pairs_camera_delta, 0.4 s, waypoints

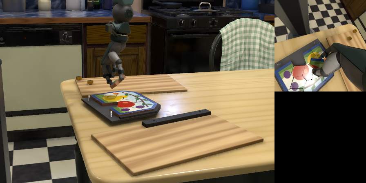R -76 -41 1347, 29 92 -25, -66 38 64, 25, tips 16 19 124, 15 73 126, 7 45 64. Base. Camera 1198, 2 -96 -29

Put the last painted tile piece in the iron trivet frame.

position x=-19 y=+13 z=-43 rotation rx=+1.1 ry=-26.6 rz=+6.9 grip=-15 thumb thumb_x=+0 thumb_y=+4 thumb_z=-1 index index_x=+1 index_y=-6 index_z=-1 middle middle_x=+0 middle_y=-1 middle_z=+1 | base forward=+0 left=+0 turn_left=+0.0
